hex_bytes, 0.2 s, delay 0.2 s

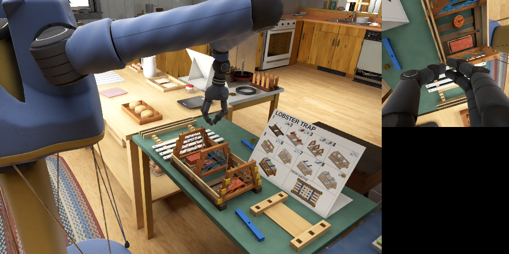R 112 594 1244, -9 99 -3, -96 -10 -24, 0, tips 0 -10 174, 15 10 176, -15 10 176. Camera 1575, 1 45 89, 100 -1 0

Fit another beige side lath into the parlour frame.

5F89029267C37A3A97EFE800800800800800800800800800
